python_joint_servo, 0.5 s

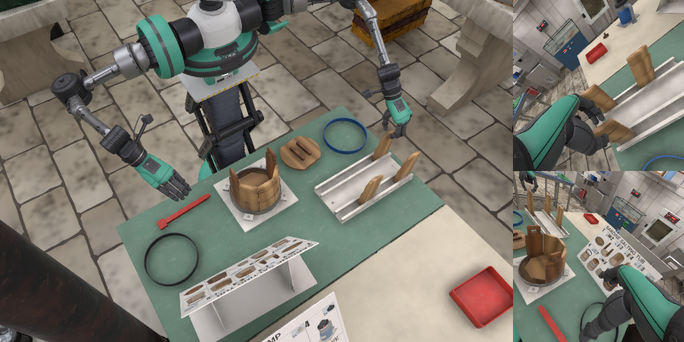R joints -47 73 56 119 99 -67 -9, 371 -369 300, -7 15 -99, 91 42 0, 96, tips 15 -12 123, 21 106 124, 4 106 125, -13 107 122, -28 104 102. L joints 104 71 -122 92 75 -38 31, 530 402 181, -4 0 -100, -100 -2 4, 25, tips 15 -27 125, 23 -67 125, 7 -67 125, -10 -40 66, -21 -39 59. Torso joints 405. Base. Camera 1041 -443 1287, -48 26 -84, 53 85 -3
right.servo_j([-0.816, 1.267, 0.976, 2.071, 1.720, -1.166, -0.162])
right.gripper.move(0.096)
right.move_thumb(0.015, -0.012, 0.123)
right.move_index(0.021, 0.106, 0.124)
right.move_middle(0.004, 0.106, 0.125)
right.move_ring(-0.013, 0.107, 0.122)
right.move_little(-0.028, 0.104, 0.102)
left.servo_j([1.807, 1.240, -2.136, 1.608, 1.313, -0.668, 0.549])
left.gripper.move(0.025)
left.move_thumb(0.015, -0.027, 0.125)
left.move_index(0.023, -0.067, 0.125)
left.move_middle(0.007, -0.067, 0.125)
left.move_ring(-0.010, -0.040, 0.066)
left.move_little(-0.021, -0.039, 0.059)
torso.move(0.405)
base.move(0.000, 0.000, 0.000)

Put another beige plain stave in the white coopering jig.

left.servo_j([1.749, 1.217, -2.143, 1.581, 1.281, -0.609, 0.581])
left.gripper.move(0.000)
left.move_thumb(0.015, -0.037, 0.125)
left.move_index(0.023, -0.057, 0.125)
left.move_middle(0.007, -0.057, 0.125)
